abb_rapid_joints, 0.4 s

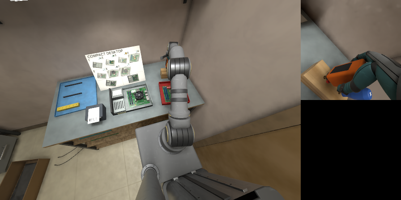R joints 13 49 -10 65 6 28 -15, 649 -206 178, -3 -19 -98, 98 -17 0, 56, tips 13 5 105, 17 74 105, 4 74 105. Torso joints 589. Base. Camera 4 140 745, 48 -14 -86, -28 -96 0
MoveAbsJ [12.8,48.7,-10.0,65.5,6.0,28.0,-14.9], vmax, fine, tool0;
g_MoveTo 56.0;
Set_thumb [12.7,5.3,104.7];
Set_index [17.5,73.7,105.1];
Set_middle [3.6,74.2,105.1];
Set_torso [589.1];
Set_base [0.0,0.0,0.0];

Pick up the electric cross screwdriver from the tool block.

g_MoveTo 45.3;
Set_thumb [12.8,10.5,104.7];
Set_index [17.4,66.2,105.1];
Set_middle [3.7,67.1,105.1];
